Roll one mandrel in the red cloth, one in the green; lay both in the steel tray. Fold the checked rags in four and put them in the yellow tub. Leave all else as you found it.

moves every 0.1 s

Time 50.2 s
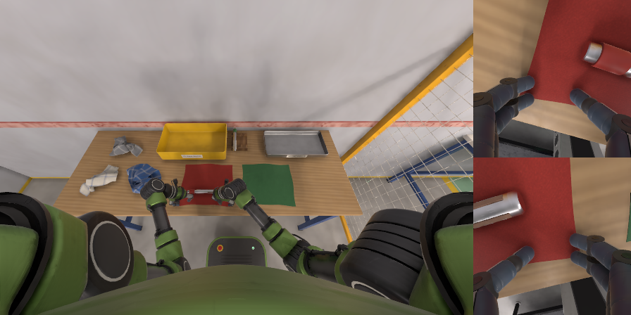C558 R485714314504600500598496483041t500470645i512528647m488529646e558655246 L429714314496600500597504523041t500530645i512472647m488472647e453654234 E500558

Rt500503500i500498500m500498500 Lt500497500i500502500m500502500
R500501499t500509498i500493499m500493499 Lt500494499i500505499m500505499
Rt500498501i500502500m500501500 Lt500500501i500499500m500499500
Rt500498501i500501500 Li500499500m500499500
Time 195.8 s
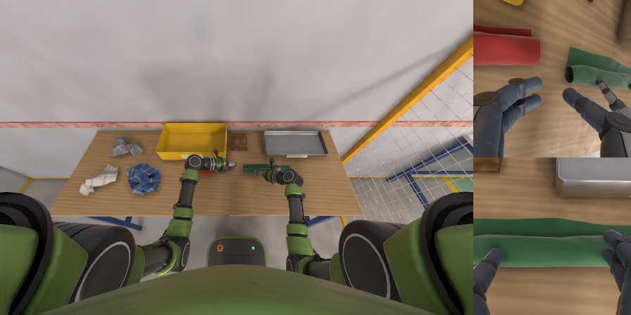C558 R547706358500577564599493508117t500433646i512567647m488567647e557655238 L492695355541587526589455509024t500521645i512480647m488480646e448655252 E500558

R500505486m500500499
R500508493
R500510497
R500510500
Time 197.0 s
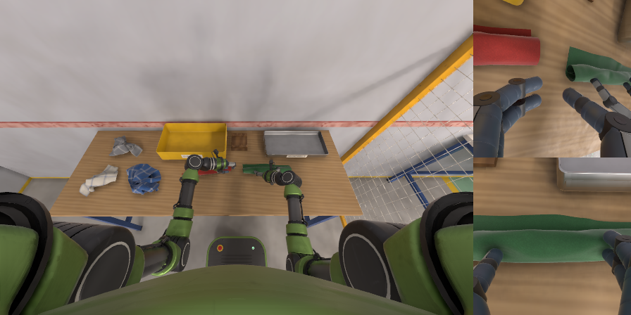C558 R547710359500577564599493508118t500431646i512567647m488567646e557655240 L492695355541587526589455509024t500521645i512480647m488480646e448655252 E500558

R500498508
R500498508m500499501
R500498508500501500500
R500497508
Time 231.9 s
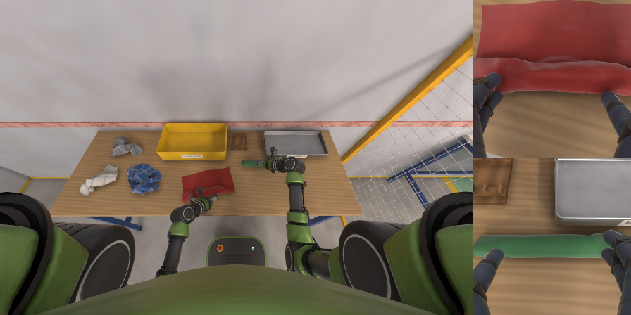C558 R547694368501577564599493508118t500432646i512567647m488567647e558655248 L458710320486581556599506516118t500568646i512433647m488433646e445644201 E500558

L500503508
L499500508
L499498507
L499497507
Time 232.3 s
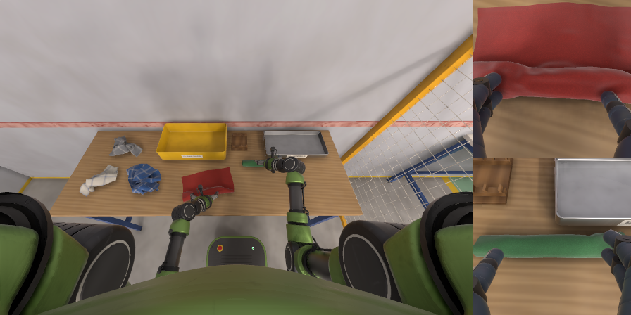C558 R547694369501577564599493508118t500432646i512567647m488567647e558655248 L458711323486581557599506516118t500568646i512433647m488433646e446645204 E500558

L499497507
L499496508
L499497509
L499497509
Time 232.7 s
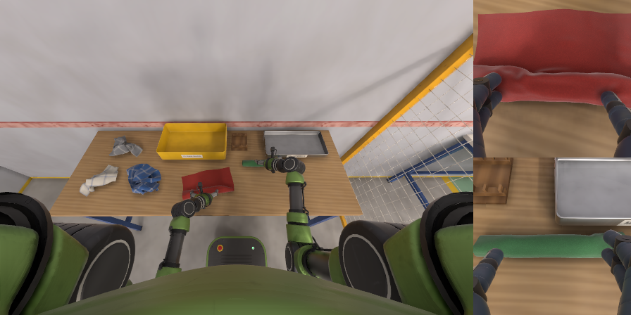C558 R547694369501577564599493508118t500432646i512567647m488567647e558655248 L458710325486581557599506516118t500568646i512433647m488433646e446646207 E500558

L499498508500501500500
L499499508t500501500
L499499509
L499499509m500501501
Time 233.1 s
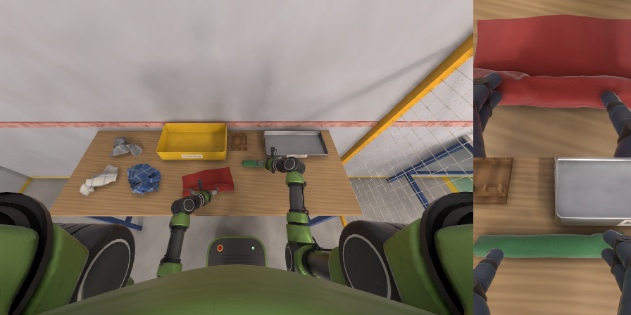C558 R547694369501577564599493508118t500432646i512567647m488567647e558655248 L458709328486581557599506515119t500569646i512433647m488432646e447647209 E500558

L498500509
L498500509t500499500m500502501
L499501506
Lm500503501
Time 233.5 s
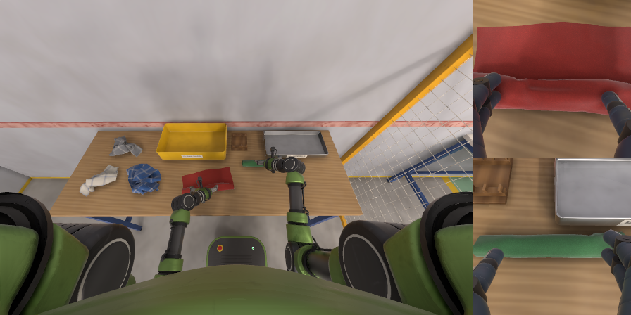C558 R547694369501577564599493508118t500432646i512567647m488567647e558655248 L457708331486581557599506515120t500569645i512433647m488431646e447649212 E500558

hold
Lt500499500m500504501
hold
hold
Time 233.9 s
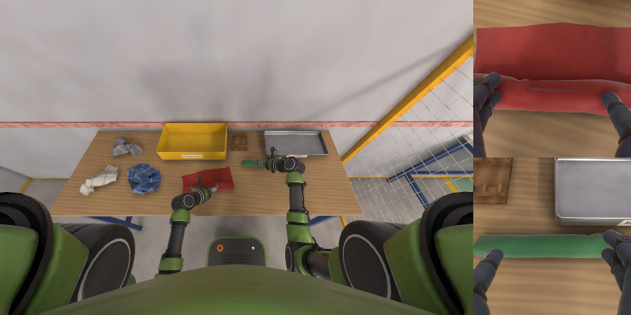C558 R547694369501577564599493508118t500432646i512567647m488567647e558655248 L457708332486581557599506515119t500569645i512433647m488431646e447649212 E500558

L500498500m500505501
L500495499t500499500
L500493497
L500493493m500499500
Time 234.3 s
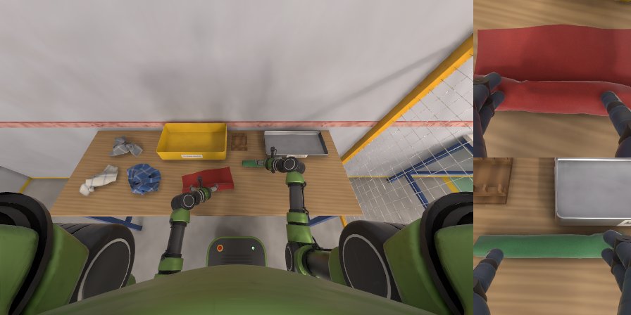C558 R547694368501577564599493508118t500432646i512567647m488567647e558655248 L457707331486581557599506515116t500568645i512433647m488436647e447649212 E500558

L500496486
L500499480m500498499
L500504482t500501500
L500507488m500499500
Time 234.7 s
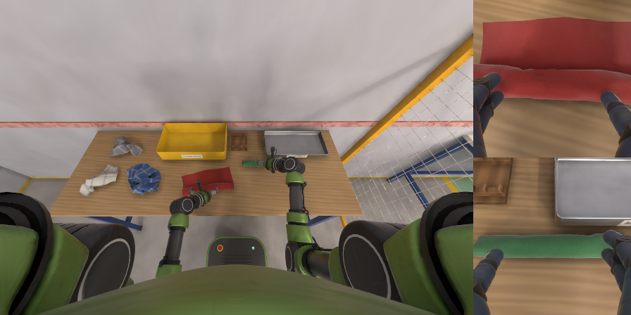C558 R547694369501577564599493508118t500432646i512567647m488567647e558655248 L457707326486581557599506515117t500568645i512433647m488434647e447646207 E500558

L500509495
L500510498
L500509502
L499507506
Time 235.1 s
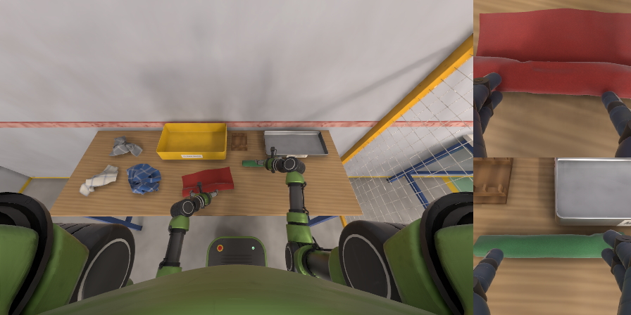C558 R547694368501577564599493508118t500432646i512567647m488567647e558655248 L457710325487581557599506515118t500569645i512433647m488433647e447646207 E500558

L499503508
L499500508
L499497508
L499496507
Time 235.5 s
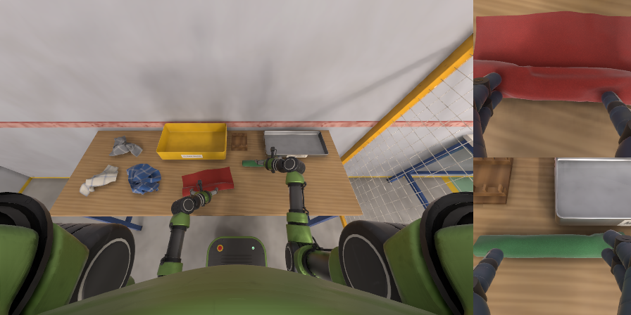C558 R547694369501577564599493508118t500432646i512567647m488567647e558655248 L457711329486581557599506515119t500569645i512433647m488433647e447648210 E500558

L499496507
L499497508
L499497508
L499498508
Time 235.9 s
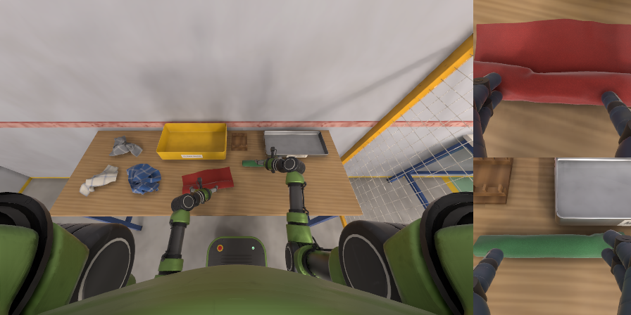C558 R547694368501577564599493508118t500432646i512567647m488567647e558655248 L456710331486581557599506515119t500569645i512433647m488433647e447649212 E500558

L499498508
L499498508500501500500
L499498508
L499498508
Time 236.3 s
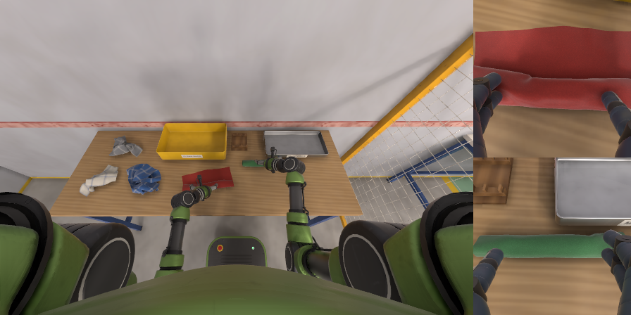C558 R547694369501577564599493508118t500432646i512567647m488567647e558655248 L456709334487581557599506514119t500569645i512433647m488433647e448650215 E500558

L499499509
L499500509t500499501
L499500506
hold
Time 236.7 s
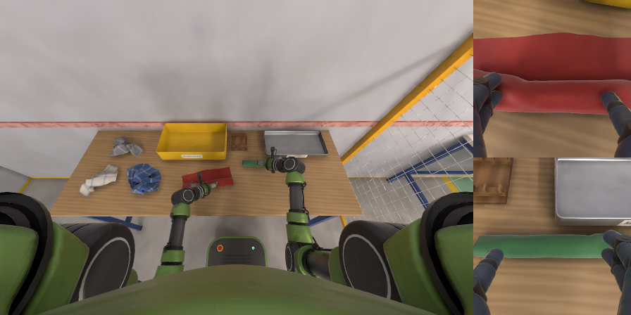C558 R547694368501577564599493508118t500432646i512567647m488567647e558655248 L456709337487581557599506514119t500568645i512433647m488433647e448651218 E500558

Lm500501500
hold
hold
Lt500499500
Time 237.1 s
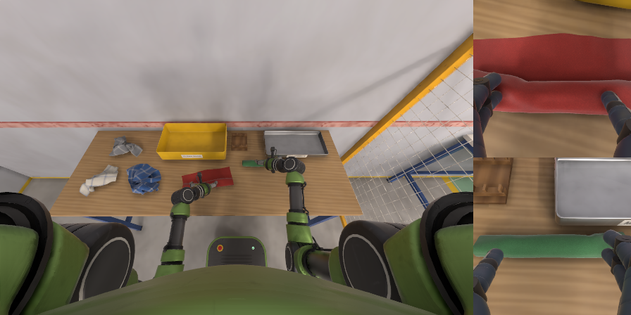C558 R547694369501577564599493508118t500432646i512567647m488567647e558655248 L456709338487581557599506514118t500568646i512433647m488433646e448651218 E500558

hold
hold
hold
hold
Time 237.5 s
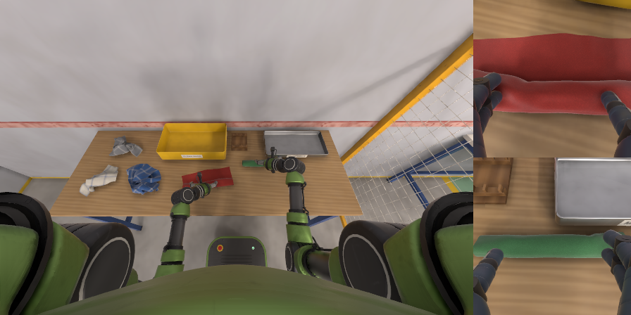C558 R547694369501577564599493508118t500432646i512567647m488567647e558655248 L456709338487581557599506514118t500568646i512433647m488433646e448651218 E500558

Lm500501500
L500499500
L500496500
L500493499
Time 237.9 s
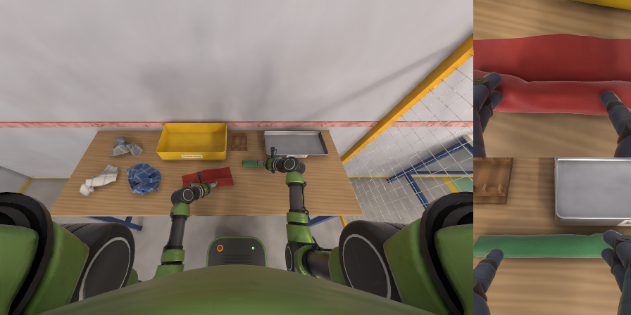C558 R547694368501577564599493508118t500432646i512567647m488567647e558655248 L456708338487581557599506514117t500568646i512433647m488433646e448651218 E500558

L500492496
L500493492
L500497485t500501500m500500501
L500500482m500499500
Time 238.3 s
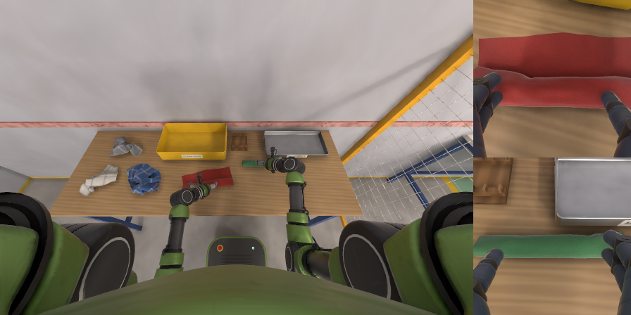C558 R547694368501577564599493508118t500432646i512567647m488567647e558655248 L456706335487581557599506514118t500568646i512433647m488433647e448650215 E500558

L500504485
L500508491
L500510496
L499510499
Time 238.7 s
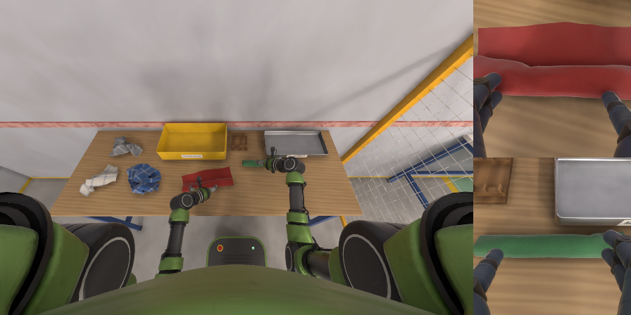C558 R547694369501577564599493508118t500432646i512567647m488567647e558655248 L456709332487581557599506514119t500569646i512433647m488433646e448649212 E500558

L499508503
L500505506
L500502507
L500499507
